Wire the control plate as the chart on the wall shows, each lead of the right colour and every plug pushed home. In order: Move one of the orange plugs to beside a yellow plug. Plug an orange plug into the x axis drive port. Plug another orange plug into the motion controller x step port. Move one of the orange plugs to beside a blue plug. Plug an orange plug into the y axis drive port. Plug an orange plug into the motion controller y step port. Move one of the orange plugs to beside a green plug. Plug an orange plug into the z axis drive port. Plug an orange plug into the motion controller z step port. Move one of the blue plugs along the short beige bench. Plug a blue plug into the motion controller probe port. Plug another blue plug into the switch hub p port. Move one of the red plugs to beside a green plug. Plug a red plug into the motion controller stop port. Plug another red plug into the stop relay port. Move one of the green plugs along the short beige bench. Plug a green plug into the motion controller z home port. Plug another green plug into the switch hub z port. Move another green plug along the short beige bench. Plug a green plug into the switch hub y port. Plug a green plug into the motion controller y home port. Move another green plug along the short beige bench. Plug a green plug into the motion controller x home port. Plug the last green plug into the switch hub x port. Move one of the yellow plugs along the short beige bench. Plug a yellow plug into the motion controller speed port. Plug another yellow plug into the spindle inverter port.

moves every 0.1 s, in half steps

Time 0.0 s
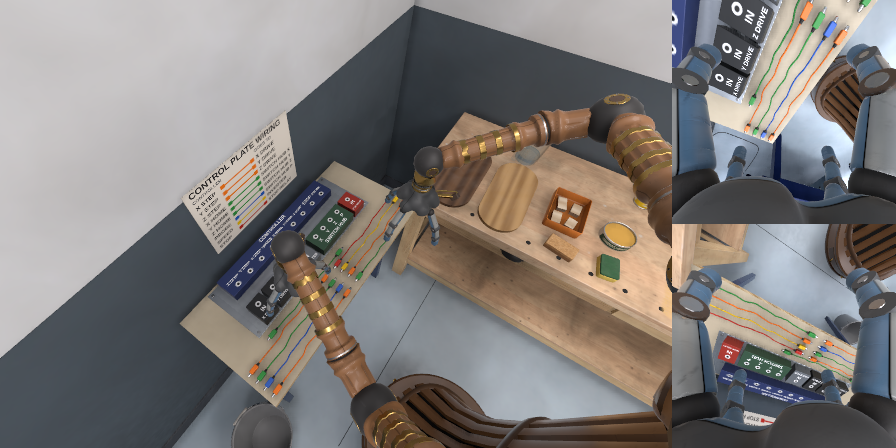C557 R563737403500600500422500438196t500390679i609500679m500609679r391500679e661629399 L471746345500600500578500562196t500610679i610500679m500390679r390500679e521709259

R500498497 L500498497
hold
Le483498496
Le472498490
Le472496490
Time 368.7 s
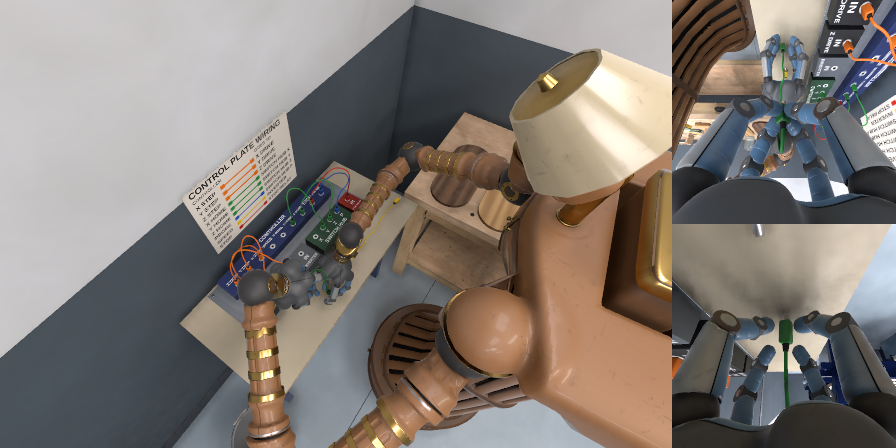C557 R490794361468588465511467406044t500469679i532500679m500532679r468500679e574731470 L478728345530586541407536491009t500514677i516500678m500485678r487500678e482703221

R514498503510536493500
R513498505510536493500
R511500503509530495500
R508500503506522497500
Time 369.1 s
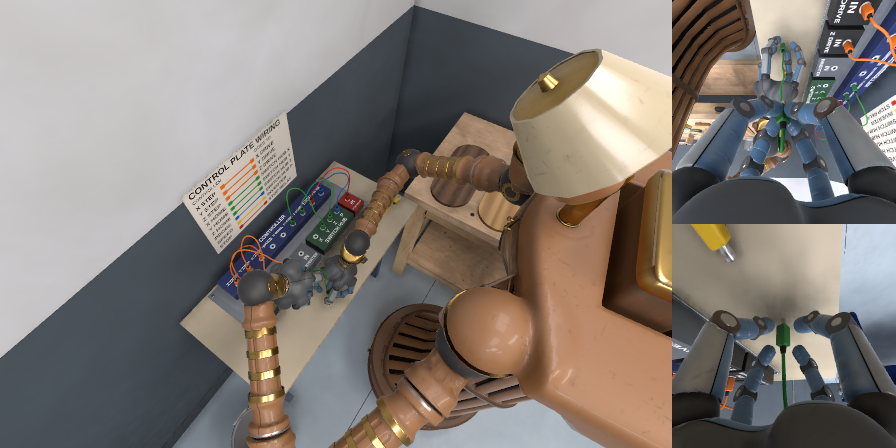C557 R492794362465592480485473405044t500469679i532500679m500532679r468500679e572735465 L478728345530586541407536492009t500514677i516500678m500485678r487500678e482703221

R506498503503512497500
R504498502501504499500
Lt501471479r539501469
Lt501471479
Ri499500500m500499500r501500500 Lt501471479
Rt500505501i494500500m500494500r506500500 Lt501472479
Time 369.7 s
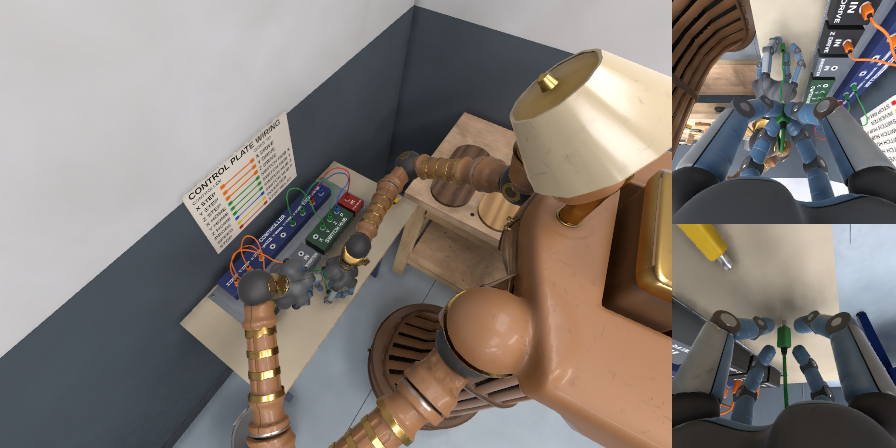C557 R492794363465592483479475406044t500469679i531500679m500532679r468500679e571736464 L478728345530586541407536492009t500514677i516500678m500485678r487500678e482703221

Rt500505500 Lt501472479
Rt500505500i494500500m500494500r506500500 Lt501471479
Rt500506499i494500499m500494499r506500499 Lt501471479
Rt500505500i494500500m500494500r506500500 Lt501471479
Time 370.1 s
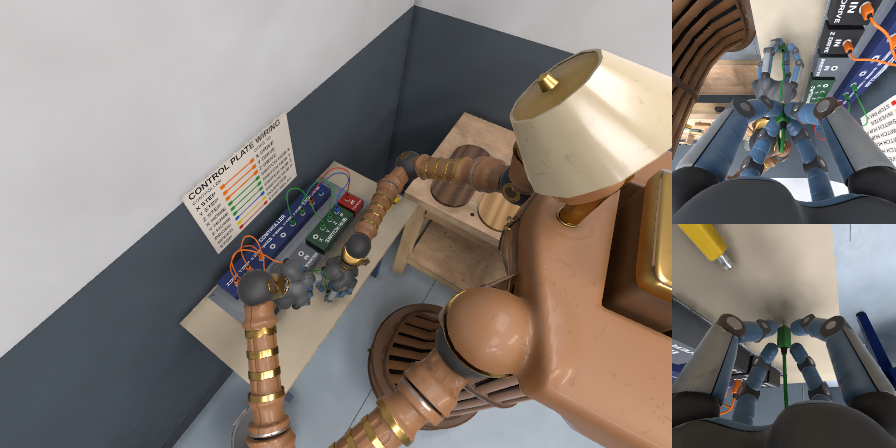C557 R492794363465592483479475405032t500474679i526500679m500526679r474500679e571736464 L478728345530586541407536491009t500514677i516500678m500485678r487500678e482703221

Rt500505500i494500500m500494500r506500500 Lt501471479
Rt500504500i495500500m500495500r505500500 Lt501471479
Rt500505500i494500499m500494499r506500499 Lt501471479m497540467
Rt500505500i494500499m500494499r506500499 Lt501471478i457499464
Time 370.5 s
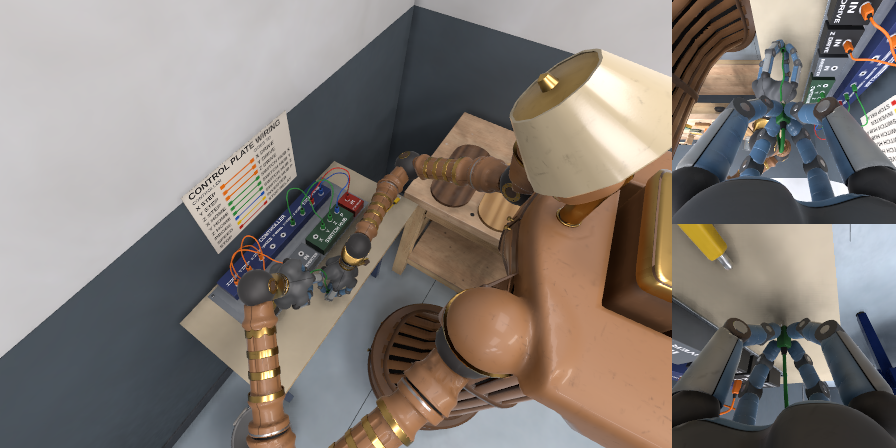C557 R492794363465592483479475405018t500481679i518500679m500519679r481500679e571736464 L478728345530586541407536491009t500514678i516500678m500485678r487500678e482703221

Rt500505500i495500500m500495500r506500500 Lt501471478
Rt500506496i490500494m500490494r510500494 Lt501471478
Rt500518488i473500482m500473482r527500481 Lt501471478
Rt500528479i460500467m500460467r540500467 Lt501471478r539502469
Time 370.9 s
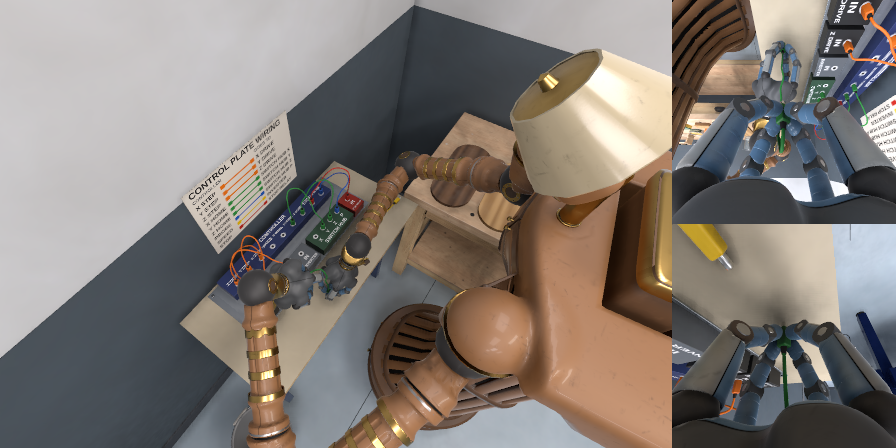C557 R493794363465592483479475405012t500484678i516500679m501515678r485499678e571736464 L478728345530586541407536492009t500514677i516500678m500485678r487500678e482703221

Rt500529478i458500464m499460466r541501466 Lt501471478
Ri458500465m499461468r540501468 Lt501471478
Rr539501468 Lt501471478
Rt500528480 Lt501471478
Lt501471478
Lt501471478
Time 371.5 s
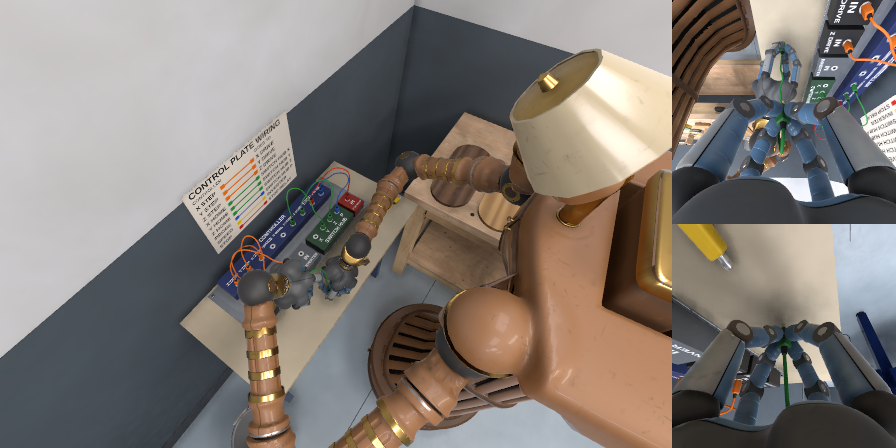C557 R493794363465592483479475405010t500485677i515500678m501514677r486500677e571736464 L478728345530586541407536491009t500514677i516500678m500485678r487500678e482703221

R503490500 L500498511499502501500t501471478
R504478502 L492500527497504503500t501471478
R507460507 L481506550496506504500t501471478
R508438512 L473510574493508507500t501471478e443474580
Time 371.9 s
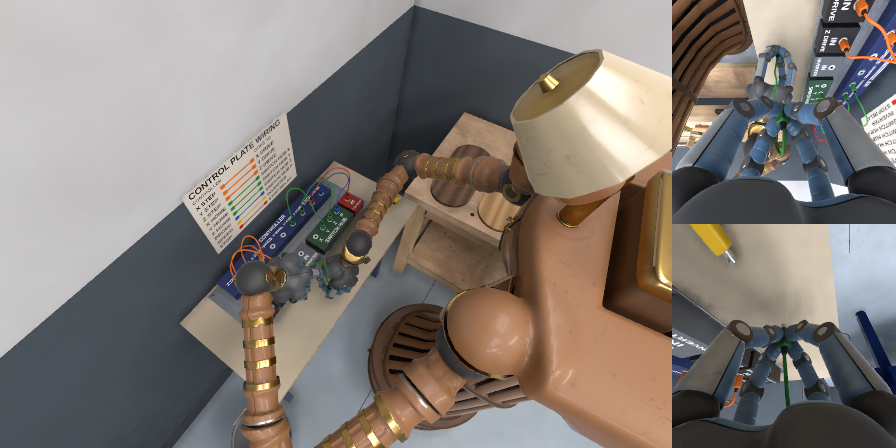C557 R493790363465592483479475405010t500485677i515500678m501514677r486500677e570734465 L476729350529587539406534494009t500514677i516500678m500485678r487500678e477702228

R509426519500502500500 L466510591491508508500t501471478e438468592
R510424523501504499500 L465510595493508510500t501471478e442464602
R511428530500506497500 L466512593493510510500t501471479r539501470e449470607
R512434540502506496500 L465510592493510510500t501471479e457476607
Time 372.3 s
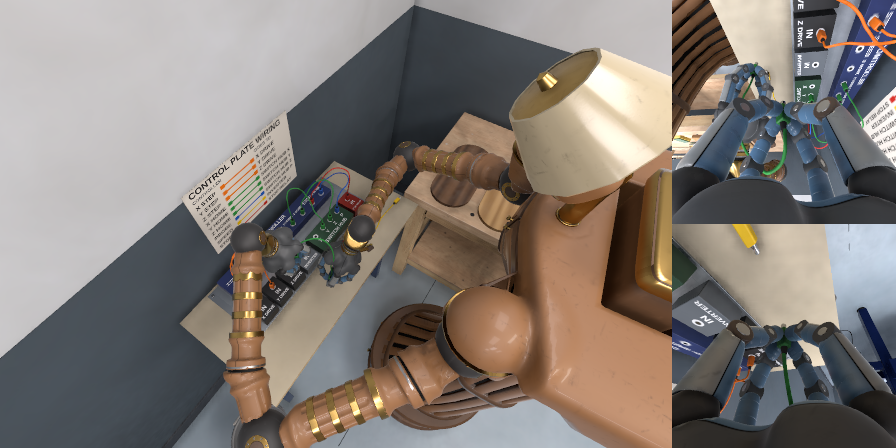C557 R494775367465592484477475406010t500485677i515500678m501514677r486500677e569727469 L468732368528591531405530498009t500514677i516500678m500485678r487500678e464694250

R513446556502510496500 L463510593493510510500t501471478e463472610
R514458566502512493500 L463512593494510511500t501471478e470470609
R515466573502514493500 L465512595494510511500t501471478e478478609
R512470576502514493500 L463510593494510511500t501471478e484476613
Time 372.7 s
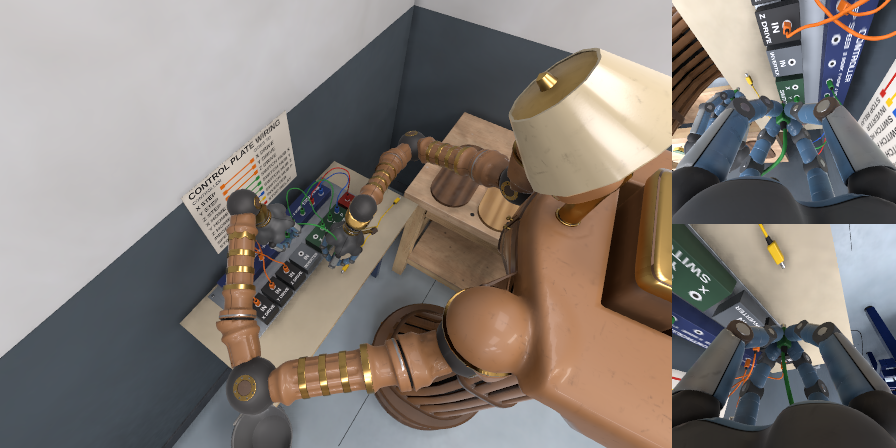C557 R497765380468594488469477408010t500485677i515500678m501514677r486500677e575721476 L460735388525594523403524504009t500514677i516500678m500485678r487500678e457688274

R514474577502514493500 L463512593494508511500t501471478e491478611
R514474577502516493500 L463512593494508511500t501471478e498480613
R515474576502516493500 L466516588495510513500t500472479i458500465m500541466r542500465e504484611
R517476574503514492500 L468528581495510513500e510490602
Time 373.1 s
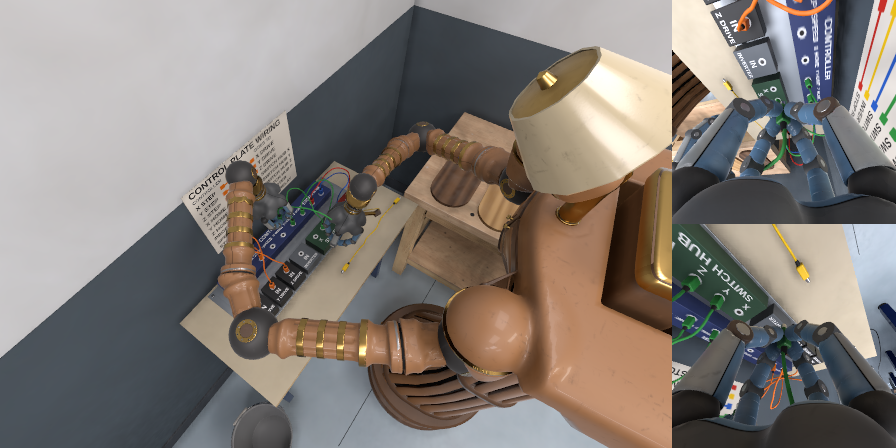C557 R500759397471595492457479412010t500485677i515500678m501514677r486500677e584717483 L451738409520597516402519511009t500514677i516499678m500485678r487500678e457683298

R517474574502514493500 L473542565497506508500
R517474574502514493500i458499465m498461469r539500469 L481556544498504507500
R515480573502514493500e539478524 L490566525
R514488571502514493500 L495568510501500504500
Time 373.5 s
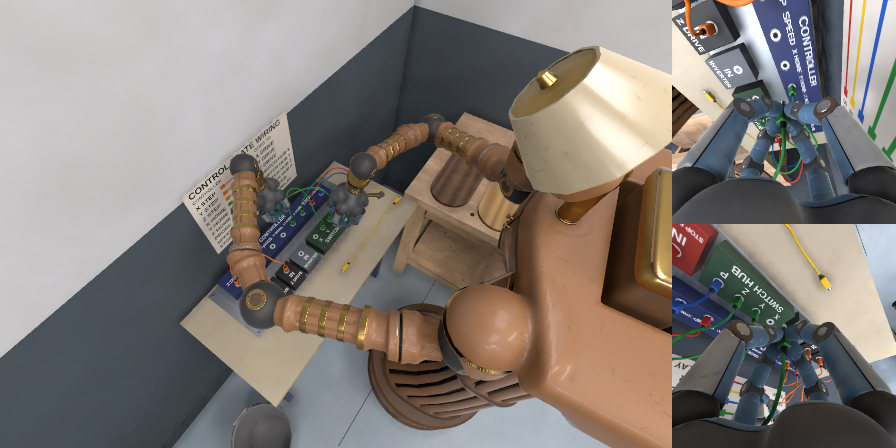C557 R504753417476597496446483418010t500485677i515500678m501514677r486499677e593713489 L445751422517598512402515516009t500514677i516500678m500486678r487500678e459687312

R512508560500512494500i459500466m499460467r540501467 L499566501501500504500
R509532546502508496500 L499562499e507530507
R507548529502506496500 L501562499e507528507
R505554514 L500560497e508534506
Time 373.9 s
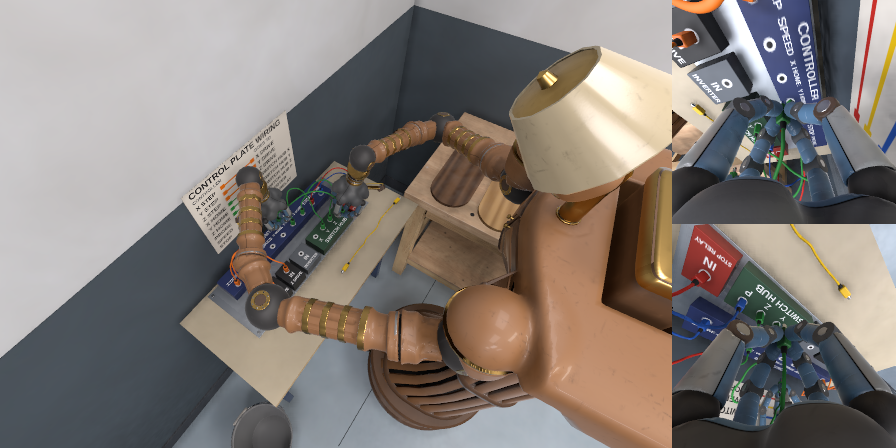C557 R506760428479598497439485422010t500485677i515500678m501514677r486500677e601715491 L445765423515598512402513516009t500514677i516500678m500486678r487500678e461693313

R503552503 L502560496e508534509
R501546501 L502556496e508530509
R501536499 L501544499e508522509
R500522497 L503530497
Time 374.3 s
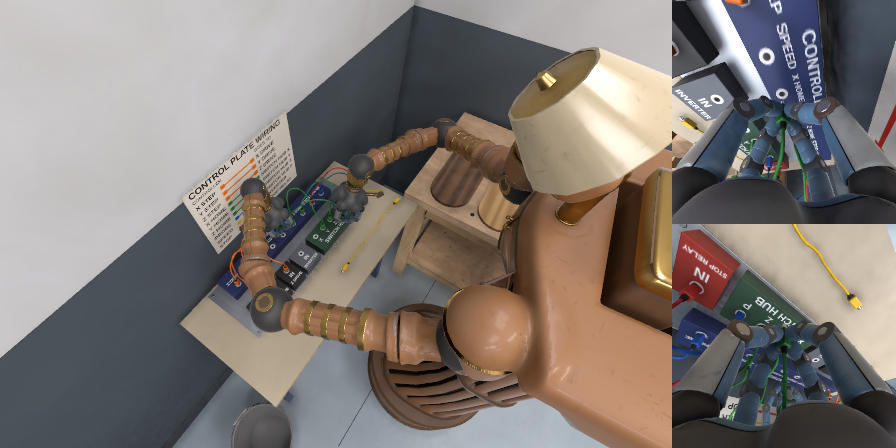C557 R506770429480598497439485422010t500485677i515500678m501514677r486500677e604721490 L445778423515598512402513516009t500514677i516500678m500486678r487500678e462700314

R503510497 L500512497
R503502497
hold
L503498497
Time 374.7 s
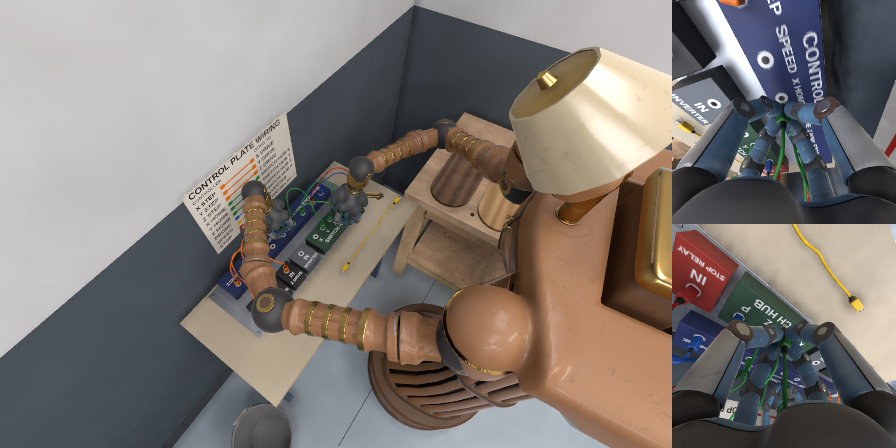C557 R506772429480598498439485422010t500485677i515500678m501514677r486500677e605721489 L445780423515598512402513516009t500514677i516500678m500486678r487500678e462701314

hold
hold
R500498497
R499498496 L500498494
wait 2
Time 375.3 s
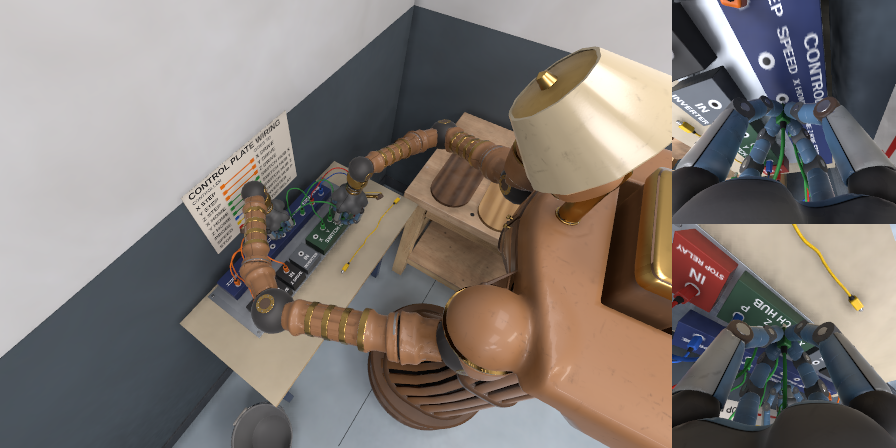C557 R506772429480598498439485422010t500485677i515500678m501514677r486500677e604721489 L445780423515598512402513516009t500514677i516500678m500486678r487500678e462701313

hold
L503504497501500501500
L504510499501500504500
L504512499
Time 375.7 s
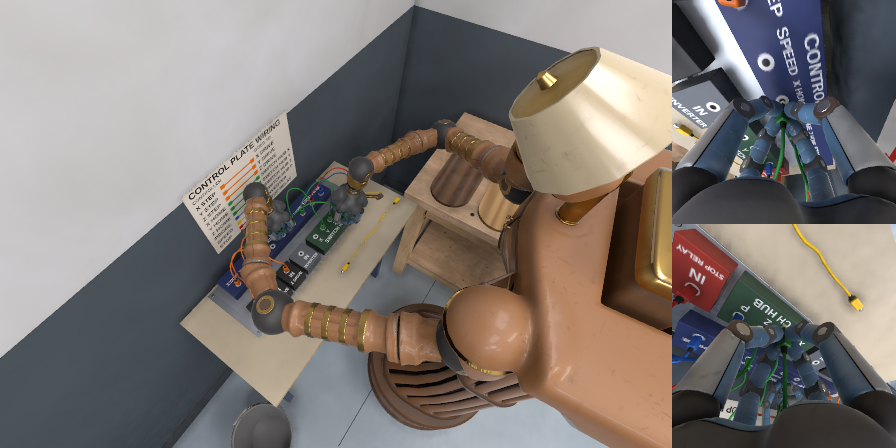C557 R506772429480598498439485422010t500485677i515500678m501514677r486500677e604721489 L445782423513598513402511516009t500514677i516500678m500486678r487500678e462701313

L503512497
L503516497
L501518499
L501522499
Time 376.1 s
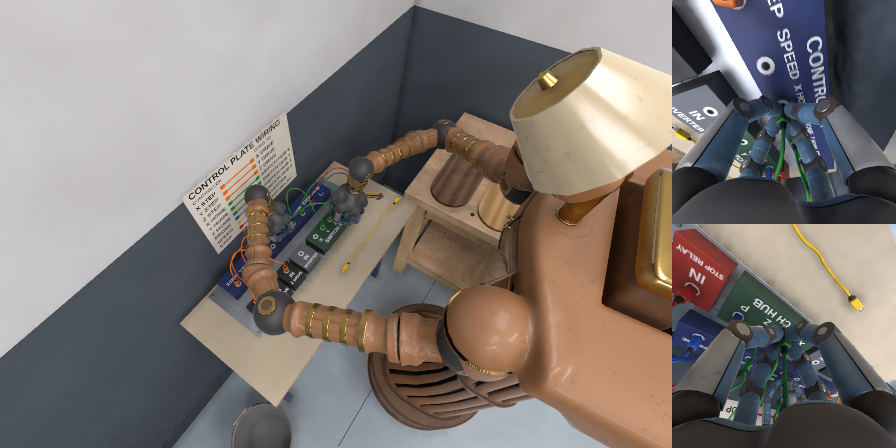C557 R506772429480598498439485422010t500485677i515500678m501514677r486500677e604721489 L445784422513598513402511516009t500514677i516500678m500485677r487500678e463703313

L501526499
L501524499
L501520499
L501512499
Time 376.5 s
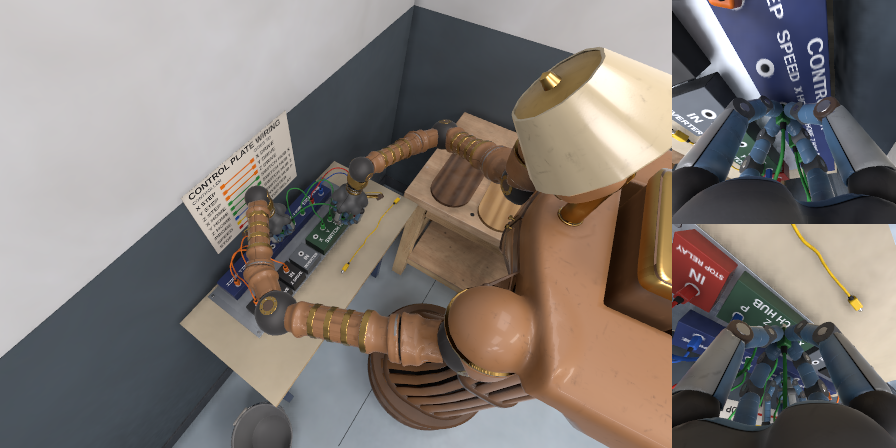C557 R506772429480598498439485422010t500485677i515500678m501514677r486500677e604721489 L445786422513598513402511516009t500514677i516499678m500485677r487500678e463704313

L501502499
L501502499
hold
R503496497
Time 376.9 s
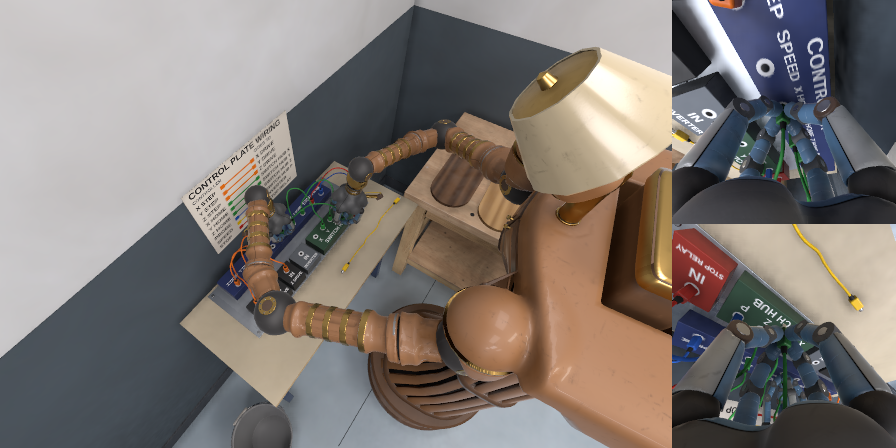C557 R506772429480598498439485422010t500485677i515500678m501514677r486500677e604721489 L445786422513598513402511516009t500514677i516499678m500485677r487500678e463704313

hold
L501502499t500478486i466500476m500532477r533500476
Lt500492495i487500493m500512493r512500493
Lt500501500i501500500m500499500r499500500
Lt500501500
Lt500501500i501500500m500499500r499500500
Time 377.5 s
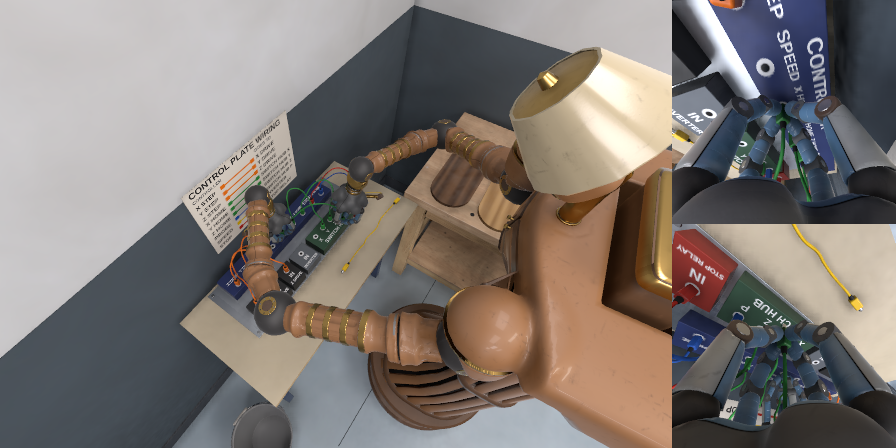C557 R506772429480598498439485422010t500485677i515500678m501514677r486500677e604721489 L445785422513598513402511516013t500516678i518499679m500484678r485500678e463704313

Lt500502499i501500499m500499499r499500499
Lt500506500i505500500m500495500r493500500
Lt500514500i513500500m500487500r484500500
Lt500513501i515501500m500485501r484500501
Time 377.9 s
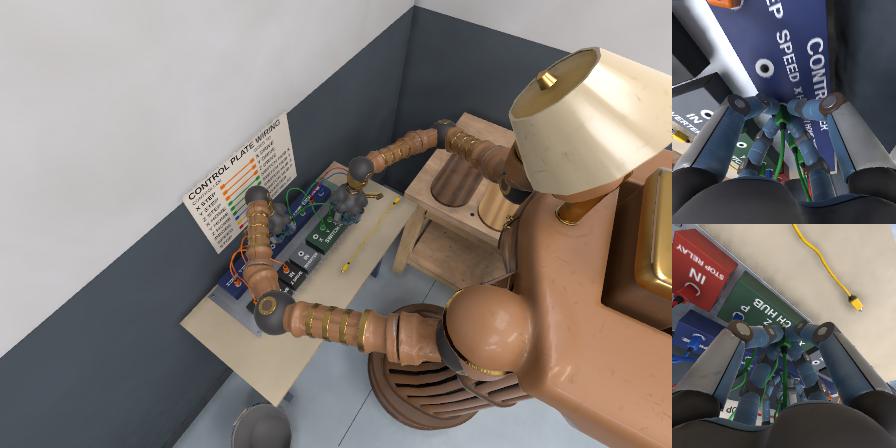C557 R506772429480598498439485422010t500485677i515500678m501514677r486500677e604721489 L445786423513598513402511516025t500523678i523499678m500478678r479500678e463704313

Li509501501m500490501r489500501
Lt500503501r496500501
hold
hold
Li502500501
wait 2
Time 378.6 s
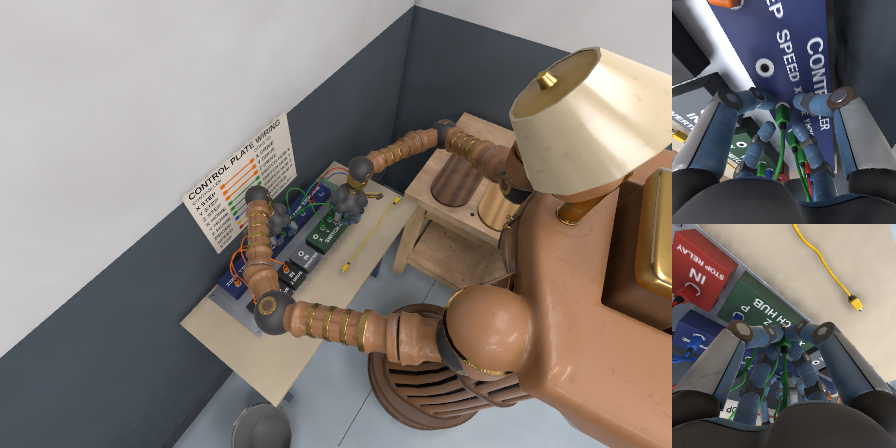C557 R506772429480598498439485422010t500485677i515500678m501514677r486500677e604721489 L445786423513598513402511516043t500531679i531500679m500469679r469500679e463704313

L503484497
L502464496e496480504
L497436494i501500500e490462501
L493416490i499500500
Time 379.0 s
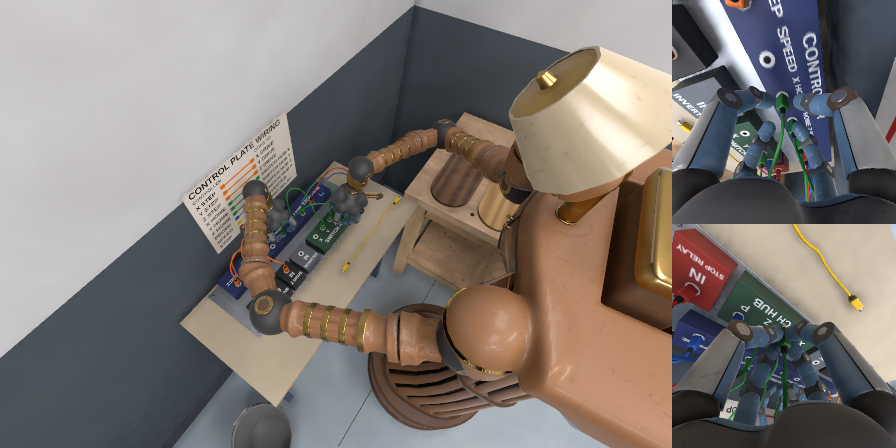C557 R506772429480598498439485422010t500485677i515500678m501514677r486500677e604721489 L444776422513598513402511516043t500531679i532500679m500469679r469500679e462699312

L486410475
L476410462
L468414450e487456465
R500498494500502500500 L464418443
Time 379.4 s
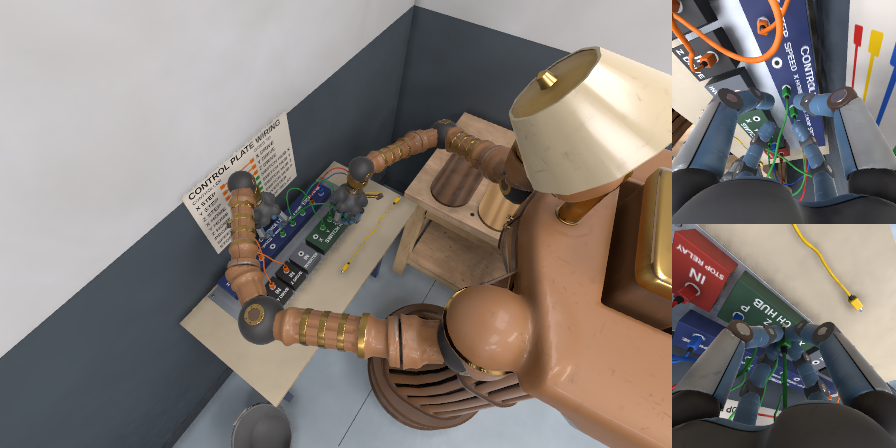C557 R506772429480598498439485422010t500485677i515500678m501514677r486500677e604721489 L438757413512598513402510516043t500531679i531500679m500469679r469500679e458690304

R496500490501508501500 L470420435499498499500
R488502481500516503500 L485426427499494499500
R477502466500530503500 L509440418500490497500e493478428
R471502456500542503500 L531454412500486497500e497482416
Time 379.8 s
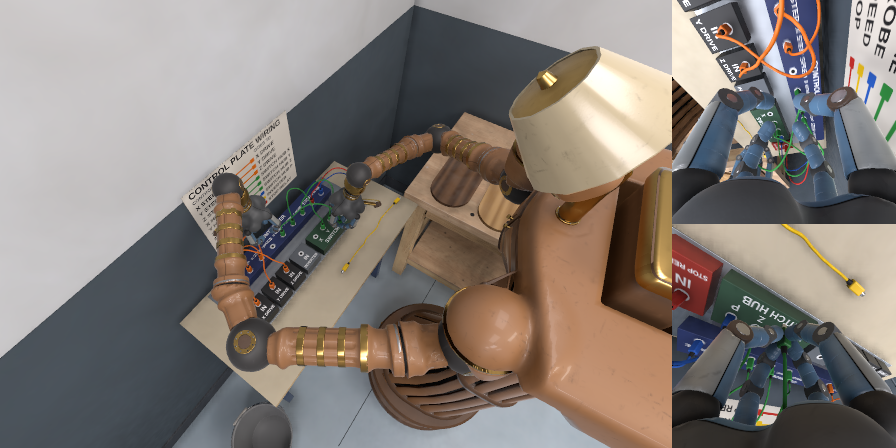C557 R502772424478598501426484434010t500485677i515500678m501514677r486500677e600724486 L437742397512598514401511510043t500531679i531500679m500469679r469500679e456683289

R467504449500546503500 L545468407499484496500e502494411
R464506449500546503500 L555474409499482496500e508504411
R458506457501546504500 L558476412499482496500e512504413
R452508468501542504500 L559476413500482494500e516502414
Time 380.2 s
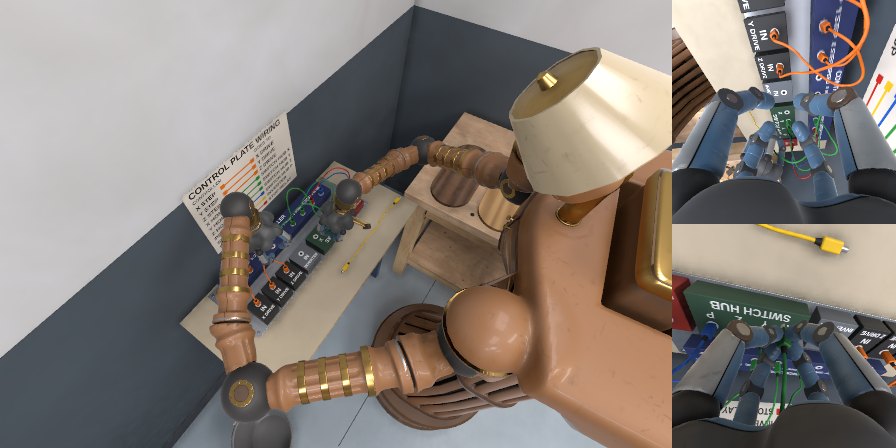C557 R494774415478597508410483460009t500485677i515500678m501514677r486500677e585730477 L447737379511598516401512498043t500531679i531500679m500469679r469500679e458682267

R446510495500528503500 L557476418500484494500e519500420
R442512520500514503500 L551478426499486496500e520502430
R448516532500506503500 L539484445499488496500e516500450
R459518532 L527490467499492496500
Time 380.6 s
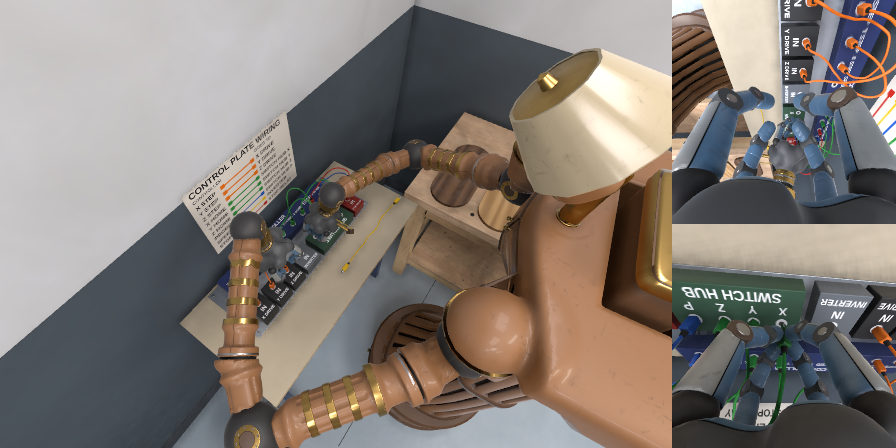C557 R482777417479597511405482474009t500485677i515500678m501514677r486500677e577730473 L457732363511598518402513486043t500531679i531500679m500469679r469500679e463682249

R478518520 L515496486
R494514508
R501508501
hold
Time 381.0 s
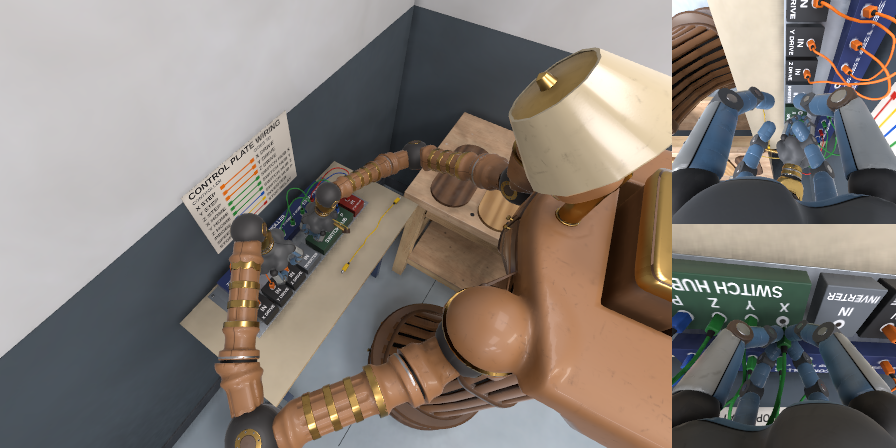C557 R478780420478597511405481474009t500485677i515500678m501514677r486500677e577731472 L458732361512598517402515485043t500531679i531500679m500469679r469500679e463682247

hold
hold
hold
R504498502 L506498503
R506498503 L504498504
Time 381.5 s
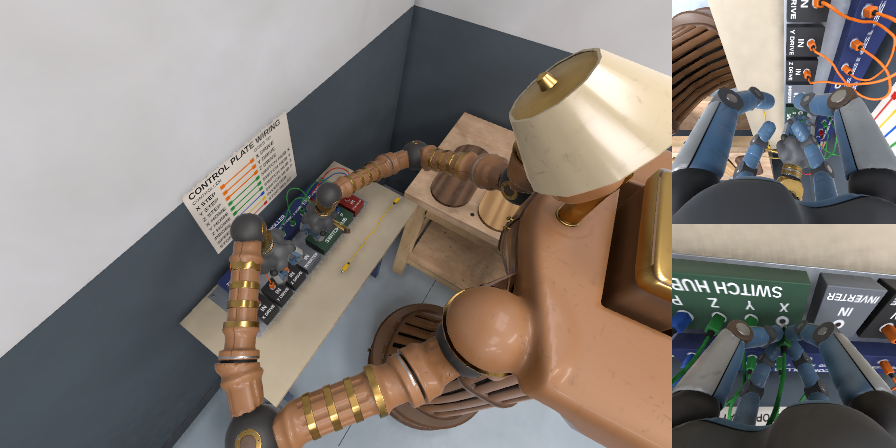C557 R478780419478597511405481474009t500485677i515500678m501514677r486500677e577731472 L458732361512598517402515485043t500531679i531500679m500469679r469500679e463682248

hold
L504498502
hold
hold
R501504501500500497500
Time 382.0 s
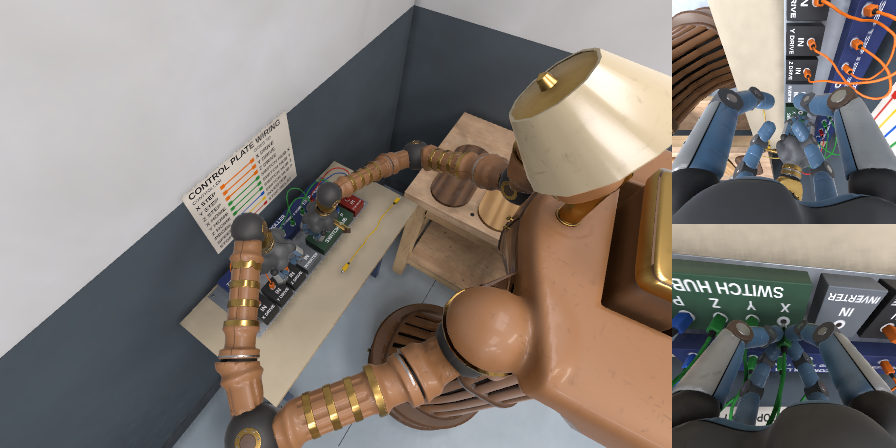C557 R479780420478597511405481474009t500485677i515500678m501514677r486500677e578731472 L459732362512598517402515485043t500531679i531500679m500469679r469500679e463682248

R501512501
R501514501499500499500
R503512500e499500499
R503514500e499500499
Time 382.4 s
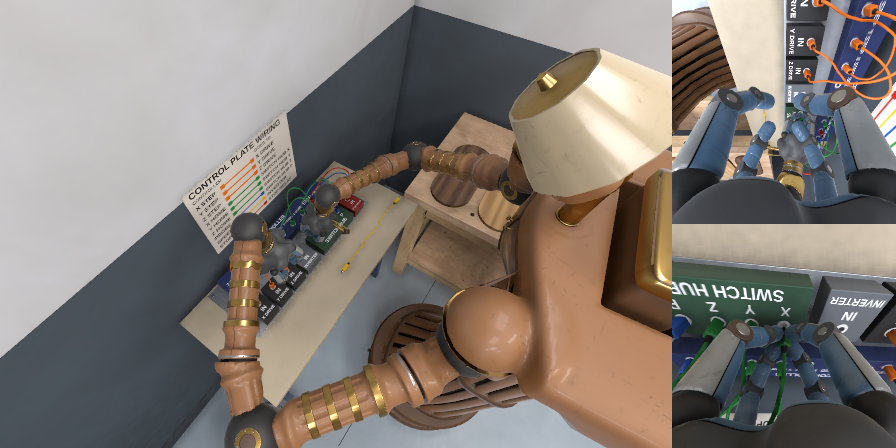C557 R478783420479597510405483474009t500485677i515500678m501514677r486500677e577731472 L458732362512598517402515485043t500531679i531500679m500469679r469500679e463682248

R504518502e500504497
R504524502
R501526501
R501524501
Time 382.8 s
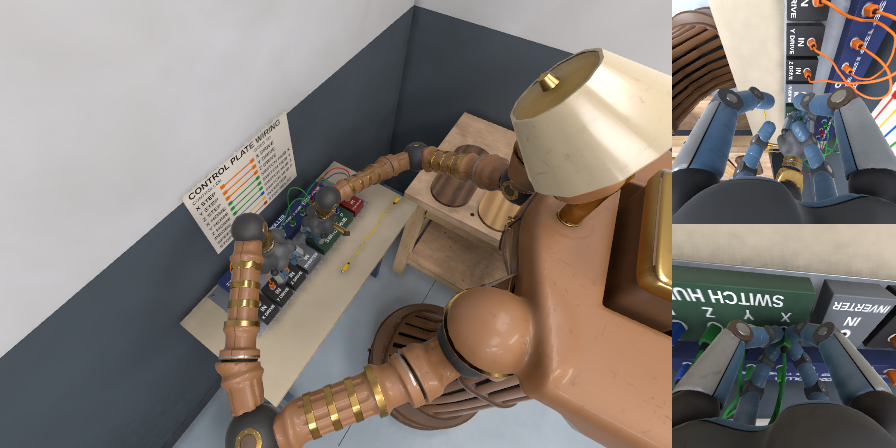C557 R479786420479597511405482474009t500485677i515501677m501514677r486500677e578732472 L459732362512598517402515485043t500531679i531500679m500469679r469500679e463682248

hold
R501512501
R501504501
R501502501
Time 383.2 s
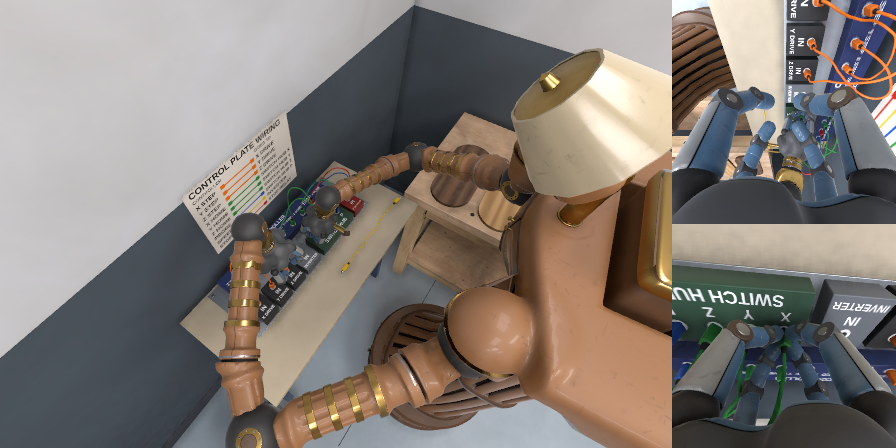C557 R479786420479597510405482474009t500485677i515500677m501514677r486500677e578732472 L459732362512598517402515485043t500531679i531500679m500469679r469500679e463682248

hold
hold
Rt500524483i464500471m499465472r535500472
Rt500509492i483500486m499484487r516500487
